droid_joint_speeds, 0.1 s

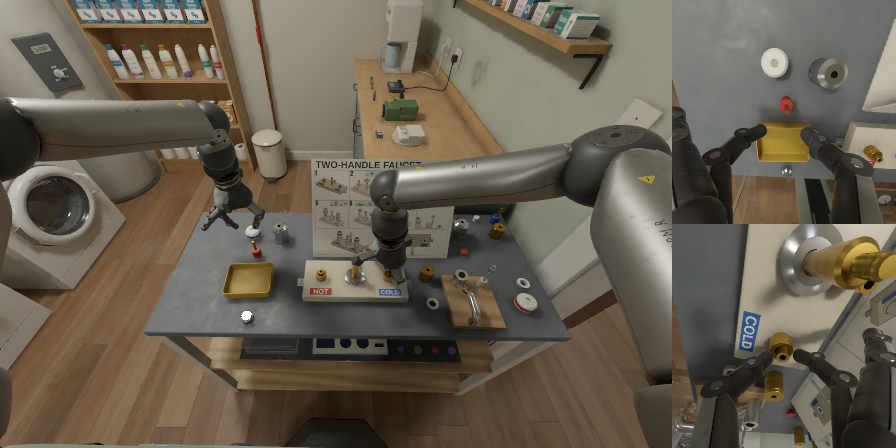R joints 96 20 -117 97 -72 -6 144, 530 -139 68, 11 -16 -98, 92 38 4, 22, tips 0 -22 145, 23 90 139, 0 18 147, -23 95 136. L joints 107 30 -126 78 -65 19 -133, 626 266 141, 1 0 -100, 0 -100 0, 38, tips 0 29 145, 23 -103 129, 0 -28 147, -23 -103 129. Torso joints 761. Base. Head 1 47. Camera 136 2 687, 67 1 -74, 2 -100 0

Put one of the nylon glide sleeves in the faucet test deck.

[0.00, 0.00, 0.00, 0.00, 0.00, 0.00, 0.00, 0.79, 0.000, 0.028, 0.001, 0.000, 0.015, -0.012, 0.000, 0.000, 0.000, 0.000, 0.009, -0.006, 0.00, 0.00, 0.00, 0.01, 0.00, 0.00, 0.00, 0.70, 0.000, 0.000, 0.000, 0.000, 0.000, 0.000, 0.000, 0.000, 0.000, 0.000, 0.000, 0.000, 0.001, 0.000, 0.000, 0.00, 0.00, 0.00]
